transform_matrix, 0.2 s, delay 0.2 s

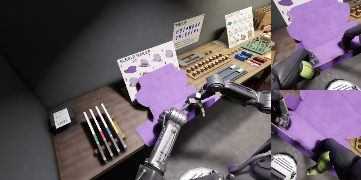R 385 -69 837, -34 3 -94, 94 8 -34, 76, tips 15 -4 125, 20 85 127, 4 89 125, -13 90 123, -28 98 105. L 386 94 851, -18 -34 -92, -98 -1 19, 20, tips 16 -29 124, 21 -65 126, 4 -64 125, -12 -65 122, -28 -67 109. Base. Camera 116 441 1495, 64 -34 -69, -52 -85 -7
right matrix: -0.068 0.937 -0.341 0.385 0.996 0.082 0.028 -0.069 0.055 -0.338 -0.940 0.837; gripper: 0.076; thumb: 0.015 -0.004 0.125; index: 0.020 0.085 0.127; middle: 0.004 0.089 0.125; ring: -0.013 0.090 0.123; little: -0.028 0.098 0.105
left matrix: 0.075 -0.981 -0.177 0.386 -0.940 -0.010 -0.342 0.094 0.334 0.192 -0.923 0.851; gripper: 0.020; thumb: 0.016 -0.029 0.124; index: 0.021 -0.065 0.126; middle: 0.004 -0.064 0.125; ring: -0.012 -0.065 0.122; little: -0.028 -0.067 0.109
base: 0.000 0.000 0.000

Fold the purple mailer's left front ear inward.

right matrix: -0.064 0.930 -0.361 0.386 0.997 0.079 0.025 -0.070 0.052 -0.358 -0.932 0.826; gripper: 0.095; thumb: 0.015 -0.005 0.124; index: 0.022 0.118 0.119; middle: 0.005 0.115 0.123; ring: -0.013 0.108 0.120; little: -0.027 0.099 0.106
left matrix: 0.073 -0.979 -0.189 0.386 -0.939 -0.003 -0.343 0.093 0.335 0.203 -0.920 0.851; gripper: 0.004; thumb: 0.018 -0.036 0.123; index: 0.021 -0.065 0.125; middle: 0.004 -0.065 0.125
base: 0.000 0.000 0.001
